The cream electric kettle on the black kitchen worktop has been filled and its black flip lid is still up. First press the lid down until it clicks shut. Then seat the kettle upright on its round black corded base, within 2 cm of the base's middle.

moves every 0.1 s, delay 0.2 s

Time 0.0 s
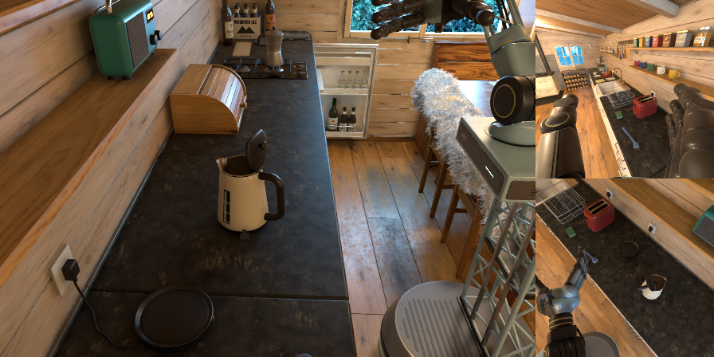C533 R571542449453506412412508548152t500408676i530590678m500590678r470590678e655527613

hold
R498503502t500501500
R494507506502501499500t500504502i500498501m500498501r500498501
R488516512504502497500t500501500i500499500m500499500r500499500
R482524519506503496500t500503501i500498500m500498500r500498500
R476532524507504495500t500507502i500497501m500497501r500497501
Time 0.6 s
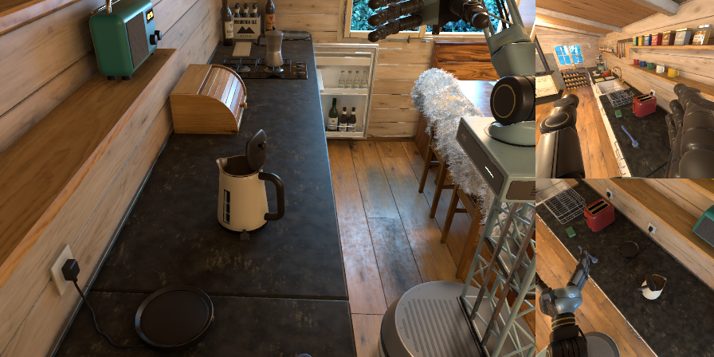C533 R569545451452508413413508548152t500409677i530590679m500590679r470590679e656527613

R472537529508504494500t500511504i500494502m500494502r500494502
R471539530509505494500t500498498i500501499m500501499r500501499
R471539530509505494500i500502499m500502499r500502499
R471539529510505494500
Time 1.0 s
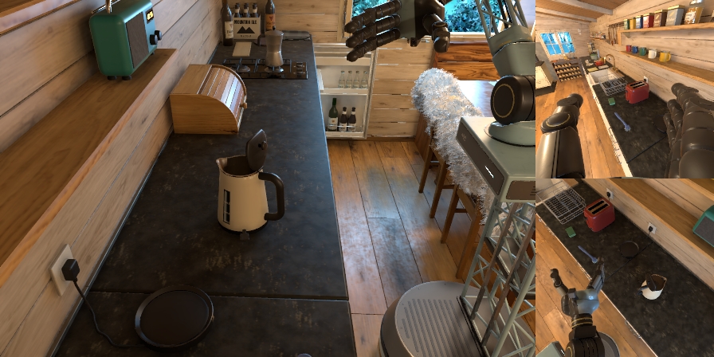C533 R559558461449520416416510553146t500416679i530585680m500585680r470585680e658527614

R470539529510505493500
R470538529510505493500t500498500
R471539529509505494500t500499500
R471539529509506494500
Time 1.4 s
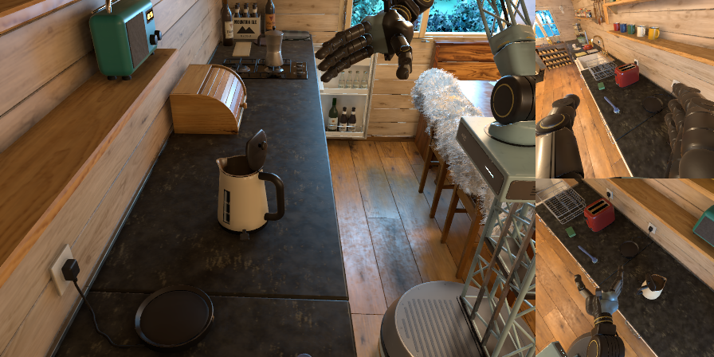C533 R547575474446535423420510560152t500410676i530588678m500588678r470588678e659525612

R470539530510506494500
R471539529510505493500
R471538529510505494500
R470539530510506494500
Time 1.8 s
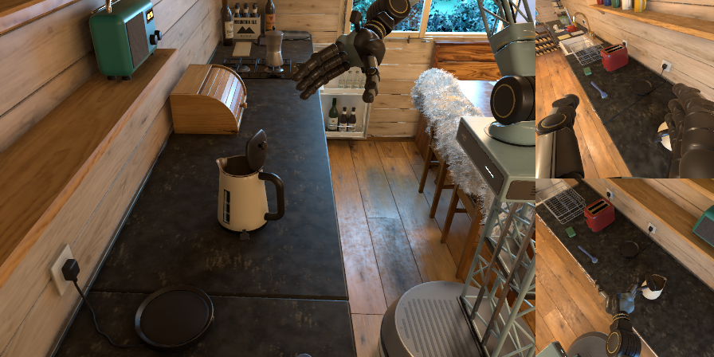C533 R535591486445548432425509566152t500409676i530588678m500588678r470588678e656521606

R470538529510506494500
R470539528510505494500
R470539529510505494500
R470538529510506494500e472491472
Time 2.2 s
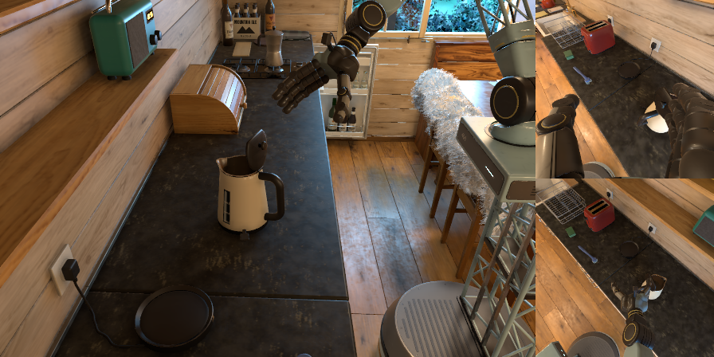C533 R522610500446562443431506572152t500409676i530588678m500588678r470588678e645516596

R471538528510506494500e470493471
R472537527510505494500
R473535526509505494500
R479527520507504496500
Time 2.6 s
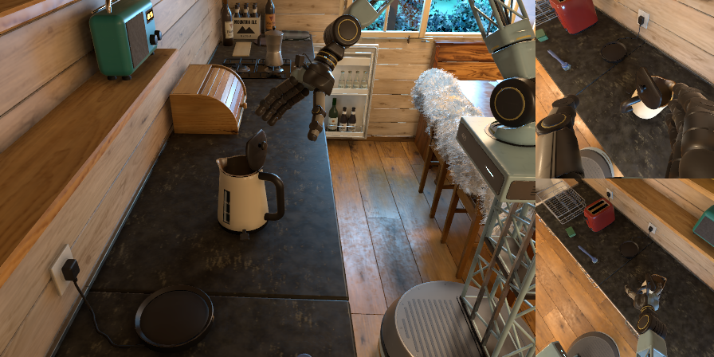C533 R511624510448572453436504577152t500409676i530588678m500588678r470588678e636515590

R485519514505503497500
R492510508504502499500
hold
R500500499501501500500
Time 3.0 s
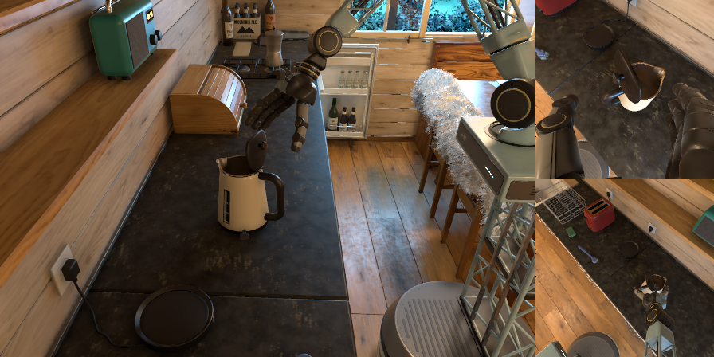C533 R503635519451578462439501579152t500409676i530588678m500588678r470588678e625515582

hold
hold
R496500501
R489500504
